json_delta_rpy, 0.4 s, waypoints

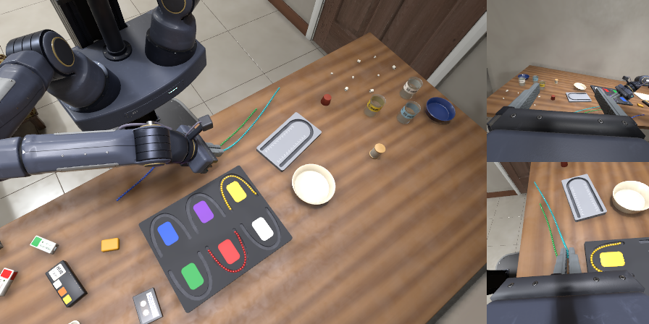R 471 4 68, 7 65 -76, 99 -11 -1, 4. L 206 404 278, 98 -18 -7, -17 -98 11, 110. Camera 777 -225 775, -30 33 -89, 65 75 6

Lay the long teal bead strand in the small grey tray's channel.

{"right": {"position": {"x": -0.1, "y": 0.7, "z": 138.5}, "rotation": {"roll": -4.4, "pitch": 0.3, "yaw": -7.8}, "grip": 0.00}, "left": {"position": {"x": 0.0, "y": 0.1, "z": 0.0}}}
